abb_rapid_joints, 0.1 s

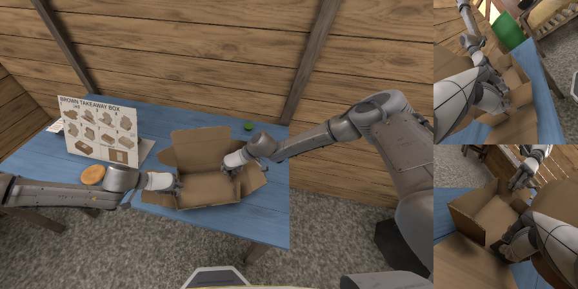R joints 71 42 -119 85 -13 14 67, 554 -87 51, 10 1 -100, -7 100 0, 0, tips 18 44 133, 24 57 135, 5 55 133, -11 54 130. L joints 50 63 -103 110 0 1 41, 463 158 75, 14 -17 -98, -12 98 -18, 0, tips 18 -46 134, 27 -59 132, 6 -58 129, -11 -35 102. Torso joints 870. Base. Camera 131 -3 764, 65 -3 -76, -5 -100 0
T_ROB_R: MoveAbsJ [70.9,42.2,-119.5,84.8,-13.4,13.7,67.5], vmax, fine, tool0;
T_ROB_R: g_MoveTo 0.0;
T_ROB_R: Set_thumb [17.5,43.5,132.5];
T_ROB_R: Set_index [24.1,56.7,135.2];
T_ROB_R: Set_middle [4.8,54.8,133.3];
T_ROB_R: Set_ring [-11.1,53.7,129.8];
T_ROB_L: MoveAbsJ [49.8,63.2,-102.7,109.6,0.0,0.7,41.1], vmax, fine, tool0;
T_ROB_L: g_MoveTo 0.0;
T_ROB_L: Set_thumb [17.8,-45.6,133.6];
T_ROB_L: Set_index [26.6,-59.5,131.9];
T_ROB_L: Set_middle [6.0,-58.1,129.2];
T_ROB_L: Set_ring [-11.1,-35.3,102.0];
Set_torso [869.7];
Set_base [0.0,0.0,0.0];

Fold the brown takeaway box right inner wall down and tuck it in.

T_ROB_R: MoveAbsJ [70.3,41.7,-119.6,83.6,-13.1,14.5,67.3], vmax, fine, tool0;
T_ROB_R: Set_thumb [22.5,80.4,110.7];
T_ROB_R: Set_index [19.3,33.1,123.0];
T_ROB_R: Set_middle [5.3,44.8,128.8];
T_ROB_R: Set_ring [-11.0,51.9,128.9];
T_ROB_L: MoveAbsJ [49.9,63.0,-102.6,109.2,0.1,1.1,41.1], vmax, fine, tool0;
T_ROB_L: Set_thumb [24.6,-76.3,118.5];
T_ROB_L: Set_index [22.3,-44.3,123.9];
T_ROB_L: Set_middle [5.4,-42.0,118.1];
T_ROB_L: Set_ring [-11.1,-35.4,102.0];
Set_base [-0.1,0.0,0.0];
